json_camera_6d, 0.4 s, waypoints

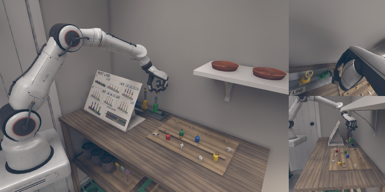R 84 -23 1173, -2 91 42, 97 -8 22, 0, tips 25 52 154, 26 80 157, 9 63 92, -14 60 82, -30 59 74. Base. Camera 639, 2 -91 -41
{"arm": {"position": [0.084, -0.023, 1.173], "rotation": [-0.234, -0.409, 0.882, 0.972, -0.081, 0.221], "gripper": 0.000, "thumb": [0.025, 0.052, 0.154], "index": [0.026, 0.080, 0.157], "middle": [0.009, 0.063, 0.092], "ring": [-0.014, 0.060, 0.082], "little": [-0.030, 0.059, 0.074]}, "base": [0.000, 0.000, 0.000]}

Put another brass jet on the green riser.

{"arm": {"position": [0.084, -0.020, 1.174], "rotation": [-0.235, -0.411, 0.881, 0.972, -0.081, 0.222], "gripper": 0.000, "thumb": [0.025, 0.054, 0.153], "index": [0.027, 0.076, 0.156], "middle": [0.009, 0.062, 0.095], "ring": [-0.014, 0.059, 0.085], "little": [-0.030, 0.058, 0.076]}, "base": [0.000, 0.000, 0.000]}
